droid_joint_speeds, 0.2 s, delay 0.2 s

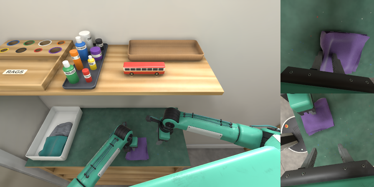R joints 23 48 -58 116 47 -77 -14, 415 -196 966, 5 17 -98, 94 -33 -1, 62. L joints 14 4 -49 84 19 -87 32, 429 -34 855, -3 -11 -99, -27 -96 12, 28. Torso joints 901. Base. Camera 130 -20 1690, 64 -16 -75, -24 -97 0

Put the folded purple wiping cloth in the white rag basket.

[0.00, 0.00, 0.00, 0.00, 0.00, 0.00, 0.00, 0.44, 0.00, 0.00, 0.01, -0.01, 0.02, 0.01, -0.01, 0.91, 0.000, 0.000, 0.000, 0.00]
